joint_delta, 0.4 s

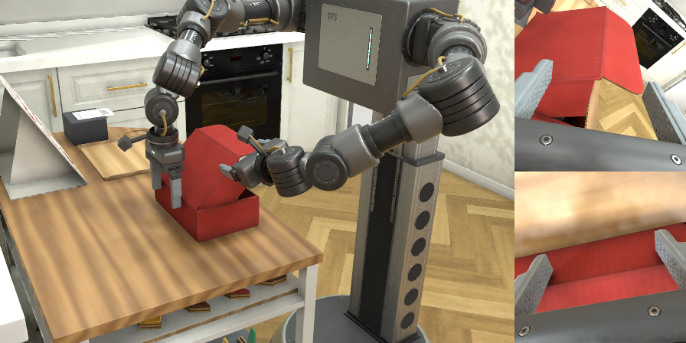R joints 97 -8 -129 55 -60 28 -19, 624 -40 68, 0 0 -100, -4 -100 0, 101. L joints 92 44 -125 98 12 44 -85, 512 113 188, -13 -96 -23, -92 4 38, 89. Torso joints 781. Base. Camera 1123 1066 657, -51 -76 -41, -83 56 1

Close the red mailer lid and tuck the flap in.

R500504504506499495505500 L485458510519499437479497 B500500500
